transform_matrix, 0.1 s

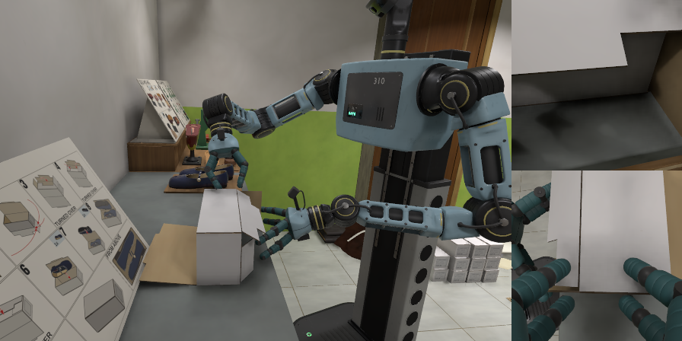R 500 -74 131, 3 52 -85, 93 -32 -16, 43, tips 18 -29 132, 19 30 132, -19 28 131, -19 -28 131. L 457 22 28, 83 -46 -31, -49 -87 0, 112, tips 18 94 113, 19 -94 113, -19 -94 113, -19 95 113. Base. Camera 782 651 381, -43 -86 -26, -90 43 4
right matrix: 0.360 0.933 0.029 0.500 0.790 -0.321 0.522 -0.074 0.496 -0.165 -0.853 0.131; gripper: 0.043; thumb: 0.018 -0.029 0.132; index: 0.019 0.030 0.132; middle: -0.019 0.028 0.131; ring: -0.019 -0.028 0.131
left matrix: 0.274 -0.485 0.830 0.457 -0.154 -0.875 -0.460 0.022 0.949 -0.002 -0.315 0.028; gripper: 0.112; thumb: 0.018 0.094 0.113; index: 0.019 -0.094 0.113; middle: -0.019 -0.094 0.113; ring: -0.019 0.095 0.113
base: 0.000 0.000 0.000

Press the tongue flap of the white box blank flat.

right matrix: 0.380 0.925 -0.007 0.494 0.785 -0.319 0.531 -0.072 0.489 -0.207 -0.847 0.118; gripper: 0.041; thumb: 0.019 -0.028 0.131; index: 0.019 0.028 0.131; middle: -0.019 0.028 0.130
left matrix: 0.281 -0.451 0.847 0.457 -0.144 -0.893 -0.427 0.022 0.949 -0.002 -0.316 0.047; thumb: 0.019 0.093 0.114; middle: -0.019 -0.095 0.112; ring: -0.019 0.095 0.112
